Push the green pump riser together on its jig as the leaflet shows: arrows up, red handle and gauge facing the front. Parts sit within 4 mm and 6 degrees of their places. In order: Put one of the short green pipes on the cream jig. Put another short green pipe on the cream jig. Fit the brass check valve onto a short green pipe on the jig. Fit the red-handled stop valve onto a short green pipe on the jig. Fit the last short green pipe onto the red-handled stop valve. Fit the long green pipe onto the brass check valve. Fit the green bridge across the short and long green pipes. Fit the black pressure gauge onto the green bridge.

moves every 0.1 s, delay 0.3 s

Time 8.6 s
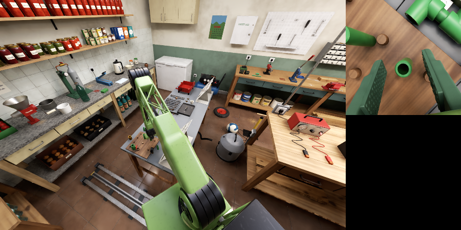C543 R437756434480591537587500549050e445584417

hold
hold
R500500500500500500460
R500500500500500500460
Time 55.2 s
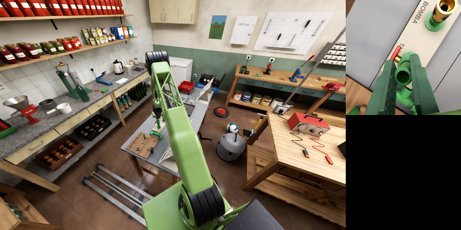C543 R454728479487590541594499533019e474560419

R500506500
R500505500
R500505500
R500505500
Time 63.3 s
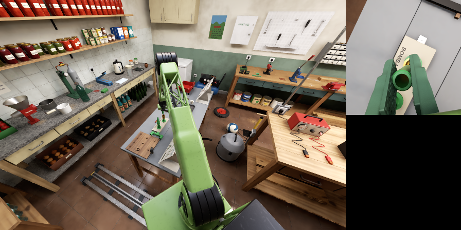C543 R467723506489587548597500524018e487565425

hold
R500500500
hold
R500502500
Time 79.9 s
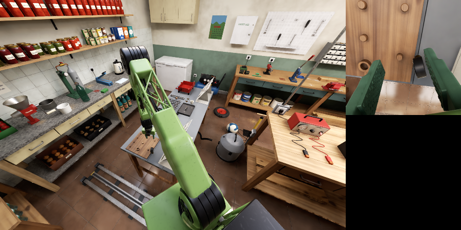C543 R444729412497600509600504492056e449551401

R504515463514500499500
R506521461515498496500
R507525465513496494500
R506524478510497495500
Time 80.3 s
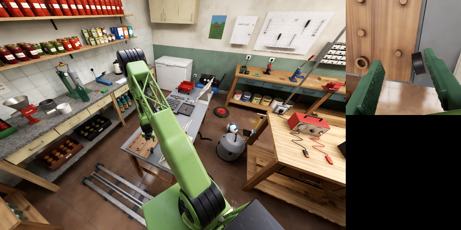C543 R444733402495598521600506493056e440556399

R503520491506498497500
R502511498
R501504500501500499500
R500500499
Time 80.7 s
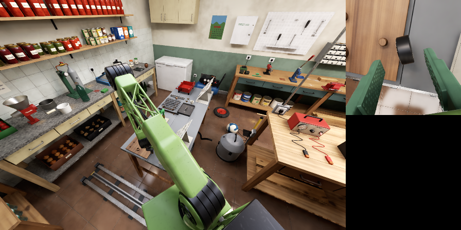C543 R447743392500594535600500498056e423574398

hold
R500502501500500500496
R500510504
R500519507499501500500
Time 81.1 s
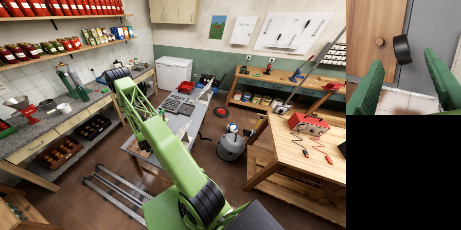C543 R447744392501593536600500498056e422575397

R500521509499502501500
R500519508
R501517506
R500515506
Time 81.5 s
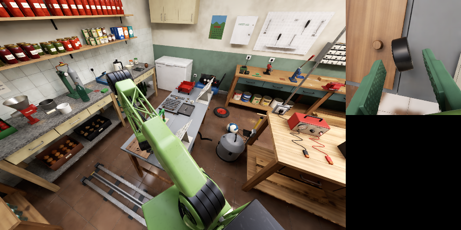C543 R447750394501594535600500496052e423582401

R500512505
R500510504
R500507503
R500504502
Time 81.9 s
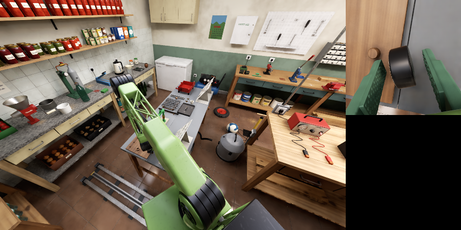C543 R447757397501594535600500496052e423589404

R500502501
R500501500
R500500500500500500460
R500500500500500500460
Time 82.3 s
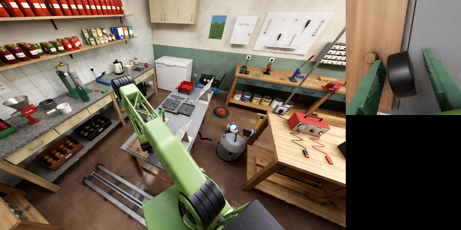C543 R447759398501594535600500496052e423591405

R500500500500500500460
R500500500500500500463
hold
hold
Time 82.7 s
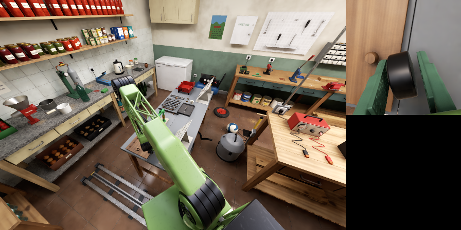C543 R447759398501594535600500496023e423591405

hold
hold
R500494499
R500486500
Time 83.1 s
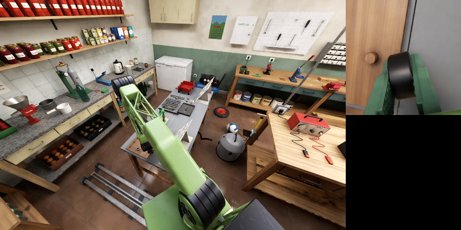C543 R447759398501594535600500496021e423591405

R500477500500501500500
R500470502500501501500
R500463507498503504500
R501458514497505507500
R503457523497507509500
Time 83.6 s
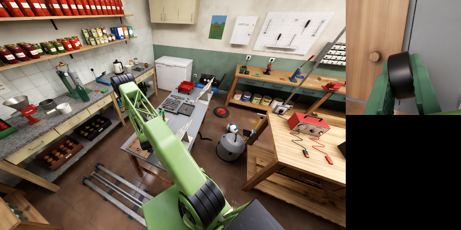C543 R447752398501593535600501495021e425581403

R503460530496508510500
R504463536495508509500
R505465539495507508500
R505467540496506507500
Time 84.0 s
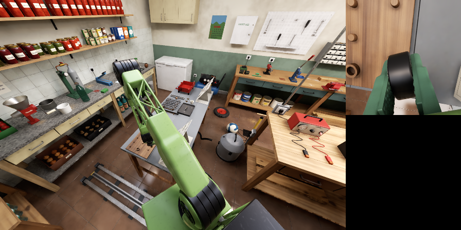C543 R448734405494594532598511487021e443558403

R506470542496506506500
R507473543496505503500
R508474545496504501500
R508475546497503499500
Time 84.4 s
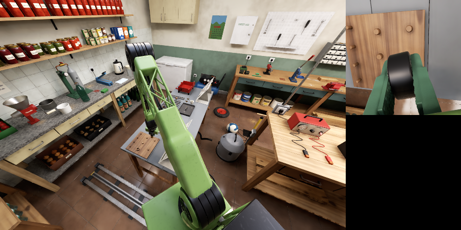C543 R450720422486595527595521475021e462542402

R509478544498503497500
R507485532500502497500
R503491519501501497500
R501494513500501498500
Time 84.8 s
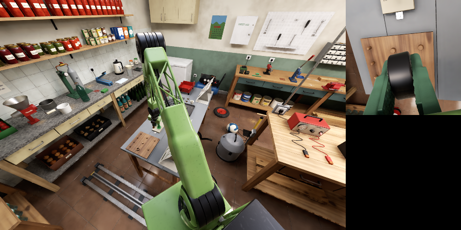C543 R453709442487597522593520469021e473535401

R502495513500501498500
R503495513501501498500
R503495513501501498500
R503495512501501498500
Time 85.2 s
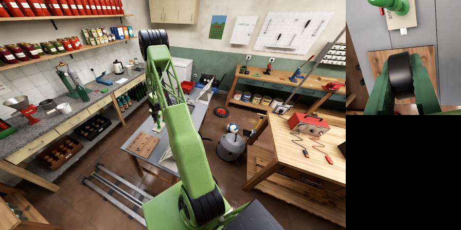C543 R455705451491597522593516467021e475534401

R504494515501501497500
R506490529502502495500
R510486543503504492500
R512486552505504491500
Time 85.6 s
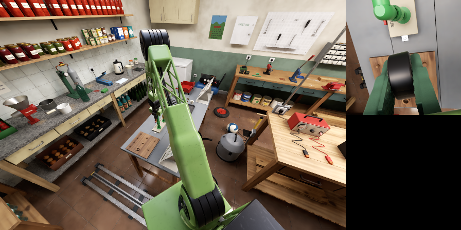C543 R456703456494597523593514466021e476534401

R511488553506504491500
R510493550506504493500
R509499544505504494500
R506506530503503496500
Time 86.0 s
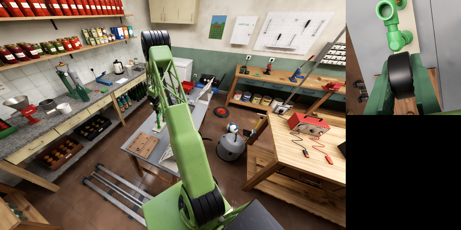C543 R460698475506596527592505462021e477537404

R502509516502501497500
R501506505
R500502501
hold
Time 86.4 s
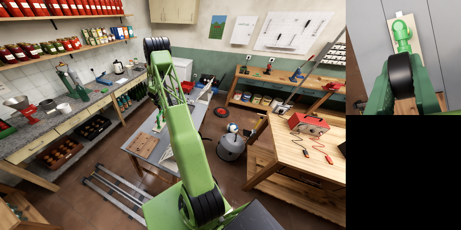C543 R464699490514594532590501457021e476544409

hold
hold
R500502499499500500500
R499504499
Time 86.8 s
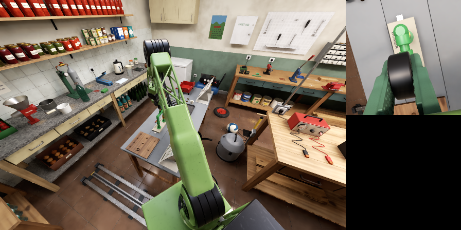C543 R464700491515593533590500457021e476545410

R499505500
R500505500
R500505500
R500505500
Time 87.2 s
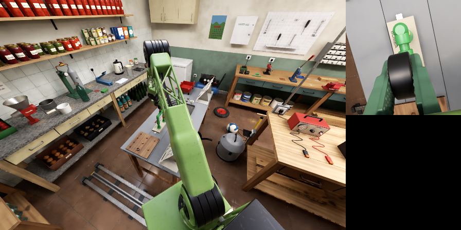C543 R464701491515594532590500457021e476546410

R500505500
R500505499
R500505500
R500505500
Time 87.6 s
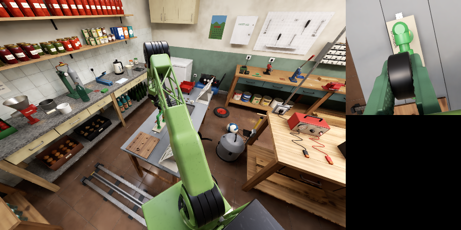C543 R464703491515594532591500457021e475547411

R500505500
R500505500
R500504500
R500504500
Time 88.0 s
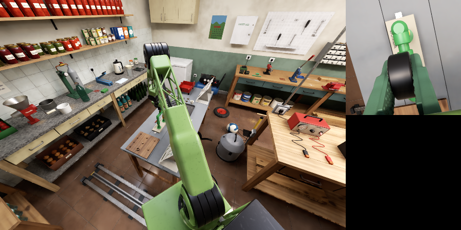C543 R464706491515594532590500457021e475549412

hold
R500503500
hold
hold
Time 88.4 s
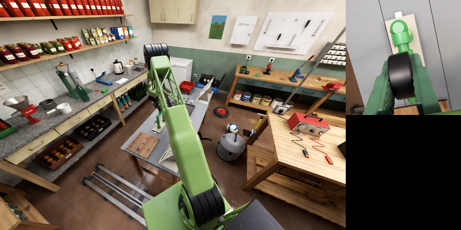C543 R464707491515593532590500457021e475550413

R500501500
R500500500500500500525
hold
hold
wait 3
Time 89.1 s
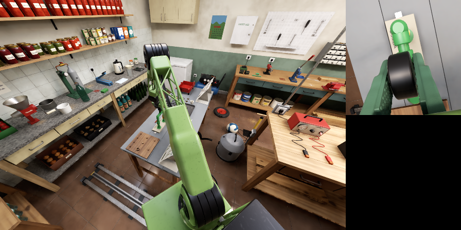C543 R464707491515593532590500457038e475550413

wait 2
R500495499
R499489496
R497481494
R496476493501498500500
R496469493502494500500
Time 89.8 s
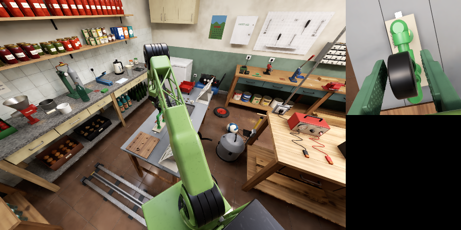C543 R464706491515593532590500457046e475548411

R497462492504490500540
R499460490504487500540
R502461487504485500540
R508466482503484500540
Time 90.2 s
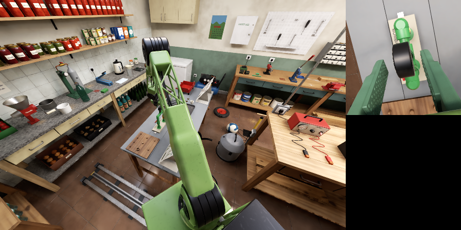C543 R462694488513593535593501463046e476537404

R512472475501483499535
R514482470499486499500
R513492469498489499500
R510499475497493499500
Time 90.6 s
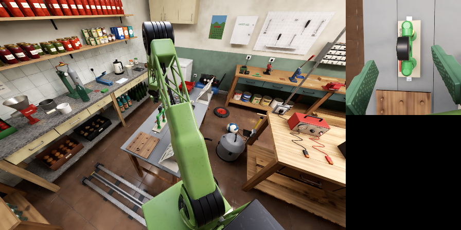C543 R464678481504590542599502486090e483522393

R506501483
R502502491499499500500
hold
hold
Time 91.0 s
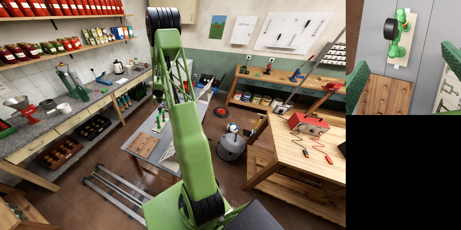C543 R469674470500592540600500500104e487516388

hold
hold
hold
hold
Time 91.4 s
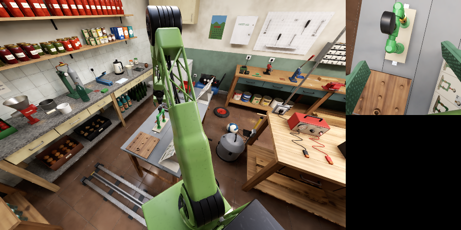C543 R469674468499592540600500501104e487516388

hold
hold
hold
hold
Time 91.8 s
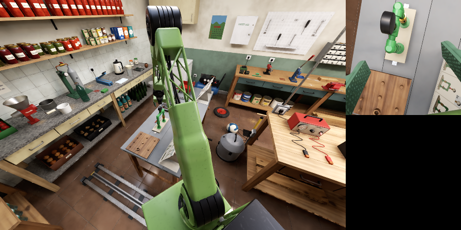C543 R469674468499592540600500501104e487516388

hold
hold
hold
hold
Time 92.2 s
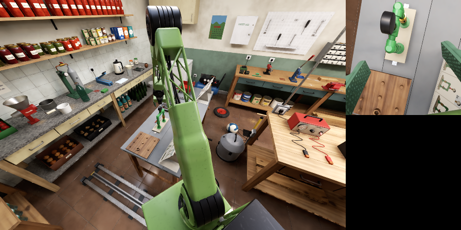C543 R469674468499592540600500501104e487516388

done
